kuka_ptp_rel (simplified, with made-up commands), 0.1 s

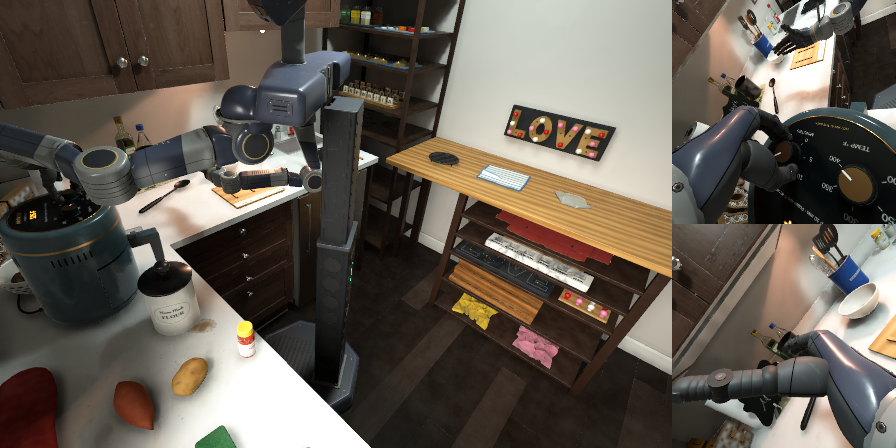R joints 28 -7 -55 92 82 52 3, 523 -125 239, 97 23 1, 23 -97 0, 96, tips 104 -19 73, 21 106 124, 4 106 125, -12 107 122, -28 104 102. L joints 46 87 -76 46 115 -95 -82, 567 310 328, 0 -1 -100, -7 100 -1, 30, tips 14 -24 124, 25 -68 125, 7 -69 125, -11 -43 56, -22 -42 51. Torso joints 799. Base. Camera -281 955 818, 15 -81 -56, -98 -21 5

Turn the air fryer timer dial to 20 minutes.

L: GRIP(14.6)
L: SET_thumb({thumb_x -1.7, thumb_y 9.0, thumb_z 3.0})
L: SET_index({index_x 1.0, index_y -4.0, index_z 1.6})
L: SET_middle({middle_x 0.5, middle_y -4.7, middle_z 1.2})
